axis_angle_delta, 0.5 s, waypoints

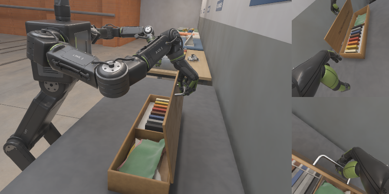R 566 -131 1061, -12 2 -99, 98 -16 -12, 0, tips 15 42 124, 23 50 124, 6 50 123, -10 43 55, -22 42 51. L 430 396 1044, 7 -7 -100, -52 85 -10, 78, tips 15 0 125, 24 -93 126, 6 -93 125, -10 -40 66, -22 -39 59. Base. Camera 443 -906 1357, -4 92 -39, 99 7 7

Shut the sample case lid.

right position: -4.7 0.8 -0.7; rotation: -0.20 -0.98 0.09 3.6; thumb: 0.3 1.3 -0.5; index: -0.2 -0.6 -0.2; middle: 0.0 -0.3 -0.1; ring: 0.0 -0.1 0.0; little: 0.1 0.0 0.0
left position: 0.0 0.0 0.0; thumb: 0.0 -0.1 0.0; index: 0.0 0.0 0.0; middle: 0.0 0.0 0.0; ring: 0.0 0.0 0.0; little: 0.0 0.0 0.0
base: 0.0 0.0 0.0
